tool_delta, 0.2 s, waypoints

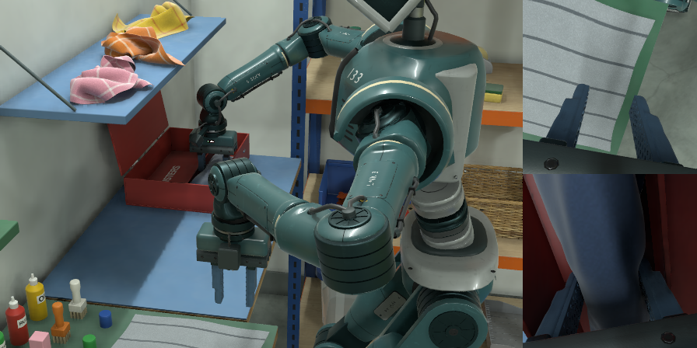R -117 780 1654, 1 100 0, -98 0 19, 48. L -43 677 981, -1 100 0, 98 1 -18, 40. Base. Camera 799, 0 42 91, 100 0 0

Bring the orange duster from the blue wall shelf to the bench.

R500500500 L500500500 B500500500
